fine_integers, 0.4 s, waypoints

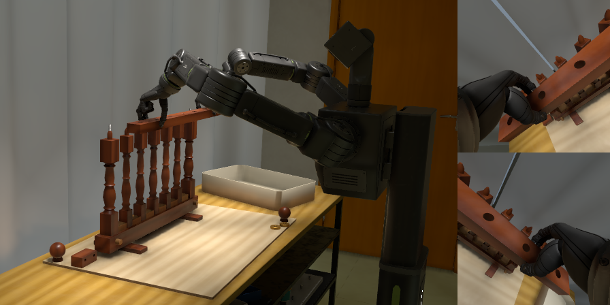R 603 -182 405, 6 0 -100, 100 0 6, 38, tips 13 12 104, 20 63 105, 6 63 105, -8 36 47, -19 35 43. L 604 174 405, 6 0 -100, -100 0 -6, 38, tips 13 -12 104, 20 -62 106, 5 -62 105, -8 -36 47, -18 -35 43. Base. Camera -290 1684 658, 39 -90 -19, -91 -40 4
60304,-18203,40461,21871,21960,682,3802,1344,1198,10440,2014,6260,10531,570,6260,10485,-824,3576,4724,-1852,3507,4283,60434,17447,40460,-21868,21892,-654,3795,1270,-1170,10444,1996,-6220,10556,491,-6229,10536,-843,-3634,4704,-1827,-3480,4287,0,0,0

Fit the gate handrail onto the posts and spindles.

70497,-18311,43568,21780,21887,710,2342,1540,3401,9951,1895,5093,10245,526,5198,10182,-831,3593,4720,-1813,3461,4324,70573,17317,43389,-21848,21848,-715,2321,1396,-3468,9945,1881,-5089,10325,520,-5116,10228,-852,-3655,4696,-1793,-3481,4280,4,-5,-2
